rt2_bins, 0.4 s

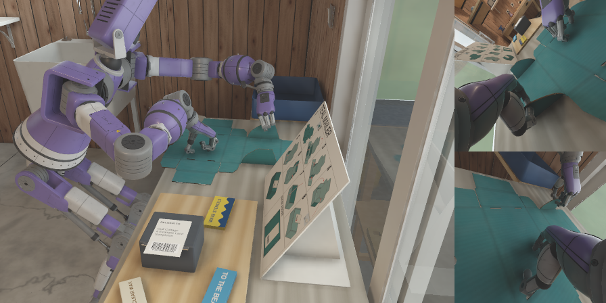R 432 -57 1, -9 -6 -99, 83 55 -11, 29, tips 16 16 107, 16 76 107, 6 44 74, -10 40 66. L 657 84 38, 24 -1 -97, 3 100 0, 0, tips 18 -38 106, 19 -52 108, 6 -43 71, -10 -40 64. Base. Camera 650 -1244 646, -9 88 -47, 99 11 1

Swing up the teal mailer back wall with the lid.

0 128 128 128 128 128 128 169 128 128 128 128 130 128 128 128 128 128 128 128 113 129 157 128 115 128 255 128 127 127 128 129 127 128 128 125 128 128 125 128 128 128
